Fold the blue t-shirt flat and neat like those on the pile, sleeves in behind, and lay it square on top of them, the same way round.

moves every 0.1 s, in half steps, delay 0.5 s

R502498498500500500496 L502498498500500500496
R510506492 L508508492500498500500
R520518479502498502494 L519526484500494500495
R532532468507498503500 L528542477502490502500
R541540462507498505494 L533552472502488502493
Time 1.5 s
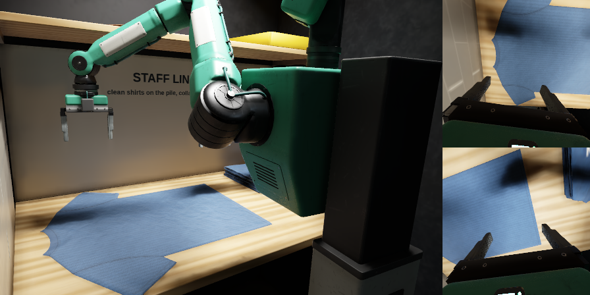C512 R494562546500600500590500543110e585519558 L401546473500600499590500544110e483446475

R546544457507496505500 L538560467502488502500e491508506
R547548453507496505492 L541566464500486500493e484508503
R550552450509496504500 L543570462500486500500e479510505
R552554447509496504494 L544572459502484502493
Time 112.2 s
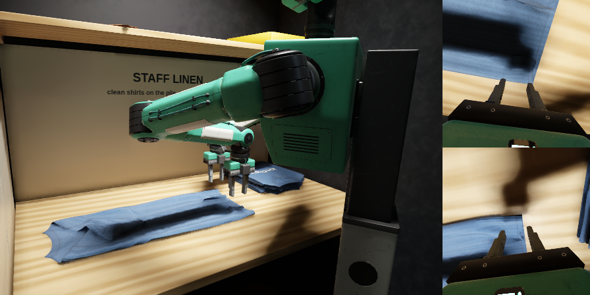C512 R496607572500600500584500554047e574520611 L519601517500600500584500554047e450528456

R503512495498500502500 L515516505498500502500
R505518497 L520524508
R506522499498500502500 L523528509498500502500
R503524495498500502500 L525532511499500504500
R503524495499502504500 L525534511
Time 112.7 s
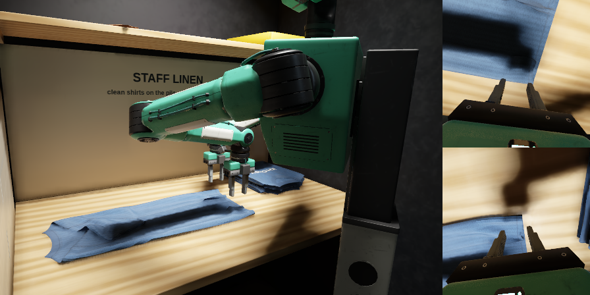C512 R496607572500600500584500554047e574521611 L519601517500600500584500554047e450528456

R503524495 L525536511498502502500
R503522497498500502500 L523538509498502502500
R503520495498500502500 L522540507498500502500
R505516497498500502500 L517538504
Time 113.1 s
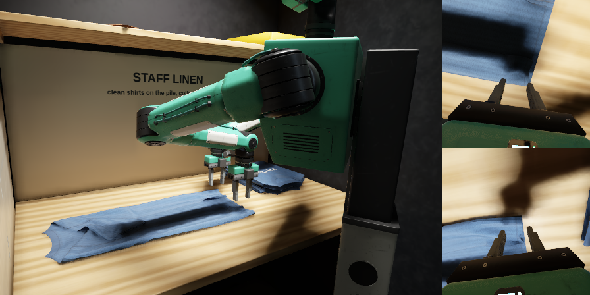C512 R497612571498600499584502554047e575522611 L523606519499600499584502554047e454531460

R503508497 L511522502500500502500
L502506500
hold
hold
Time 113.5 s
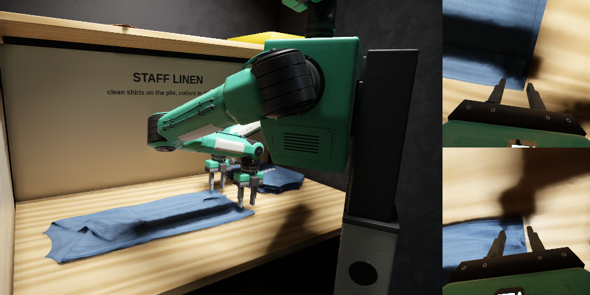C512 R498617571496600498584505554047e575525610 L529616522496600497584505554047e461537465

L502498498
hold
L501498496
R499498496
hold
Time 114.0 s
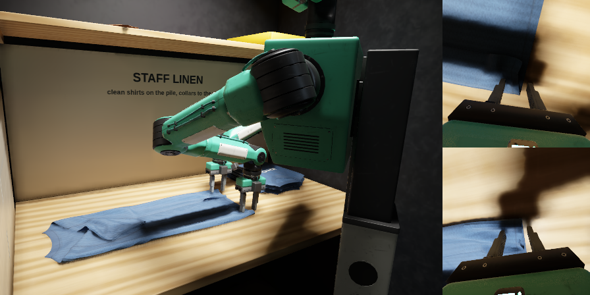C512 R498619571496600497584505554047e576525610 L530619523496600497584505554047e463539466

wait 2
L502500498
R502500498 L501502496
R502502498 L499502496
R502504498 L500502498
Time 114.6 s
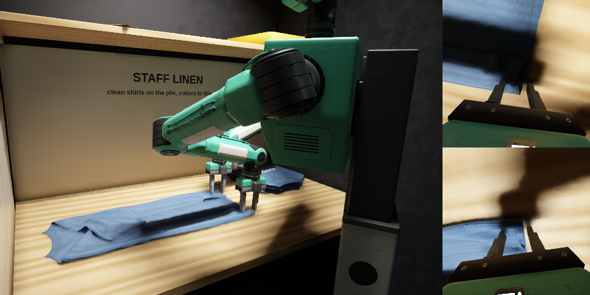C512 R498619571496600497584505554047e575526610 L530619523496600497584505554047e463539466

R502504498 L500504498
R502504498 L502504498
R499502496 L502502498
R499502496 L502502498
R502502498
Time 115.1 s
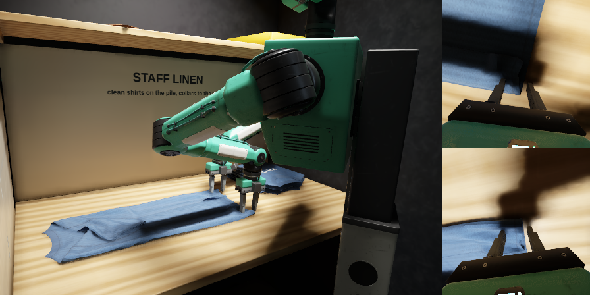C512 R498619571496600497584505554047e575526610 L530619522496600497584505554047e463539466

R502504498 L500502498
L500502498
R499502496 L502504498
R500502498
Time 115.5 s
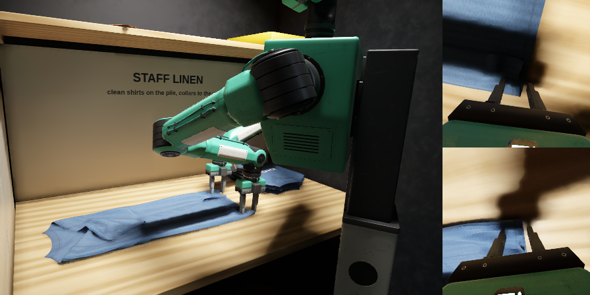C512 R498620571496600497584505554047e575526610 L530620523496600497584505554047e463540466

R502504498 L500502498
R502502498
hold
hold
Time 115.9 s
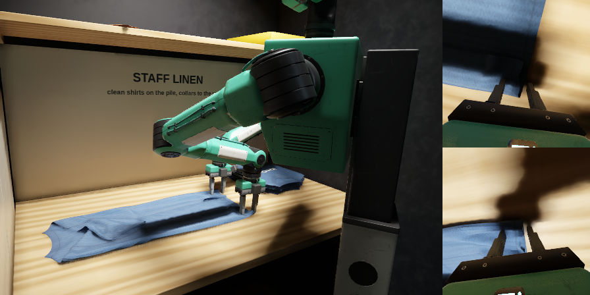C512 R498621571496600497584505554047e575527610 L530621522496600497584505554047e464541466

hold
R502502498 L502502498
hold
R502502498
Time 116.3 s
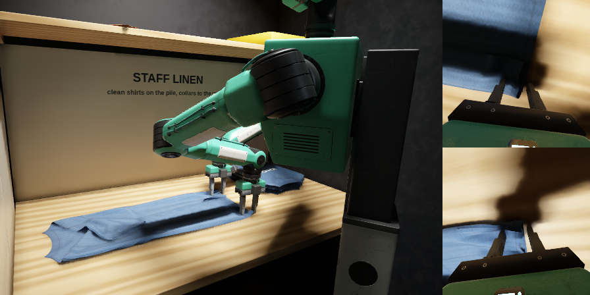C512 R498622570495600497584506554047e575527610 L530621522495600497584505554047e464541466

L500502498
hold
R500502498500500500494 L499502496500500500494
R497502497 L497502495
R497502495502500498495 L495502495500500500492
R497502495 L495502495
R497502495500500500495 L495502495502500498494
R495502495 L494502493
R497504495500500500495 L494504493500500500495
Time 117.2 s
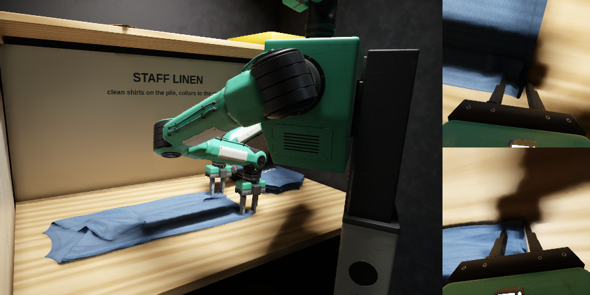C512 R497622570495600497584506554041e575527610 L530621522495600497584506554041e464541466

R497502495 L495502495
R497502497502500498495 L495502495500500500495
R495502495 L492502493
R495502495500500500495 L492502493500500500495
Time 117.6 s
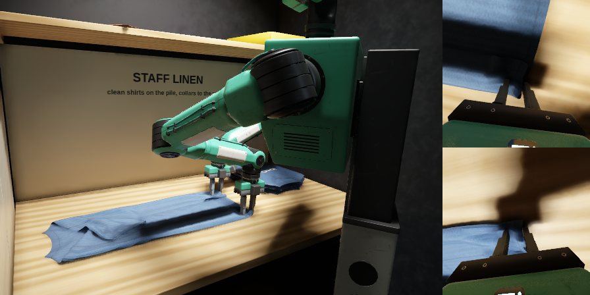C512 R496622570495600497584506554031e574528609 L529621522496600497584505554030e463541464

R495504495500500500500 L494502493
R497502497500500500492 L495504495500500500492
R495502495500500500492 L494502493500500500492
R495502495 L495502495
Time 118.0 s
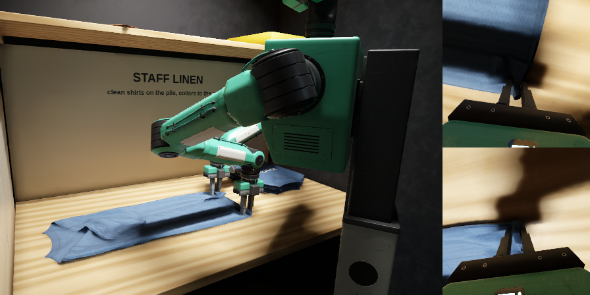C512 R495622569495600497584505554021e573528609 L528621521495600497584505554020e462540464

hold
L497504497
hold
hold
